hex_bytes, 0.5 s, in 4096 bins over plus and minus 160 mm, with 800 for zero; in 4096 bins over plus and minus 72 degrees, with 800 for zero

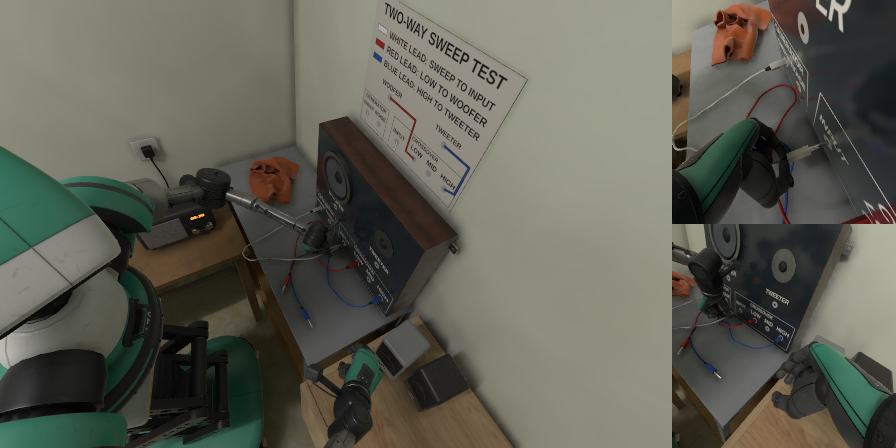R 93 789 194, -21 92 32, 66 -11 74, 19, tips 15 30 124, 21 64 125, 4 64 125, -12 65 122, -28 67 109. L 43 915 569, 43 89 -12, 50 -35 -79, 0, tips 17 -37 106, 19 -53 107, 7 -45 63, -10 -42 56, -22 -42 51. Base. Camera 948, 7 79 61, 100 -8 0

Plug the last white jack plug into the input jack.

800800800800800800CCE8008008008008008008008008008008008008008008008A78387B37EC8BE845FEE800800800800800800800800800800800800800800800800800800
